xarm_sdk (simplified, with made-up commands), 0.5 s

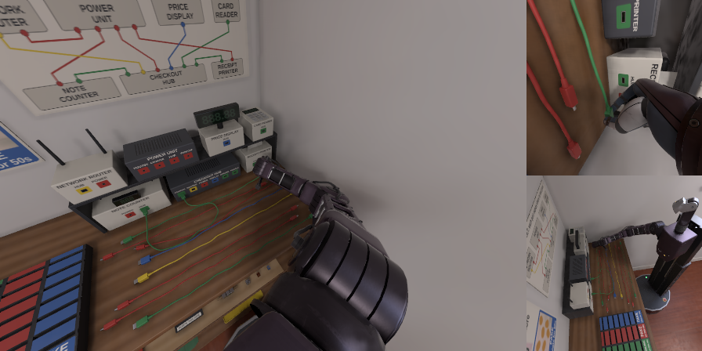R 459 -566 45, -17 -67 -73, 98 -18 -7, 4, tips 13 28 104, 13 51 106, 6 37 53, -8 35 48, -18 34 44. Base. Head -52 45. Camera 100 -68 622, 44 -56 -71, -79 -61 0
arm.set_servo_cartesian([459.0, -565.9, 45.1, -174.9, 43.2, 83.0])
arm.set_gripper_position(37)
arm.move_thumb(12.5, 28.0, 104.1)
arm.move_index(12.8, 51.1, 105.7)
arm.move_middle(5.9, 37.2, 53.3)
arm.move_ring(-7.9, 34.7, 48.0)
arm.move_little(-17.8, 33.6, 43.8)
base.move(0.0, 0.0, 0.0)
head.move(-52.0, 44.9)

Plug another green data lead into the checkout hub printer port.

arm.set_servo_cartesian([462.5, -550.7, 93.5, -165.7, 35.9, 109.0])
arm.set_gripper_position(0)
arm.move_thumb(14.9, 45.7, 97.1)
arm.move_index(16.8, 31.0, 97.8)
arm.move_middle(5.8, 37.5, 53.1)
arm.move_ring(-8.9, 35.7, 47.0)
arm.move_little(-18.0, 35.5, 43.0)
head.move(-51.9, 44.9)
